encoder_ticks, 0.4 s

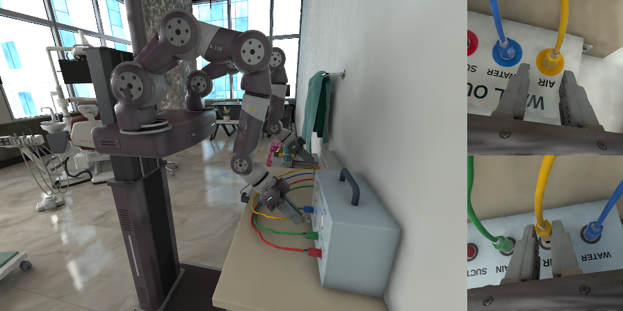R joints -14 49 44 100 12 -56 3, 463 -124 60, 70 0 -72, -1 100 -1, 18. L joints 17 59 18 106 -17 -51 2, 532 276 89, 74 -2 -67, -1 100 -4, 36. Torso joints 806. Base. Camera 427 -664 428, -25 91 -33, 97 25 -3
1883,2601,2545,3183,2182,1410,2083,18,2236,2720,2253,3257,1855,1465,2067,36,806,0,0,2048

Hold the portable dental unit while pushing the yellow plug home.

1885,2601,2544,3182,2180,1413,2082,0,2171,2649,2252,3321,1841,1464,2272,36,806,0,0,2048
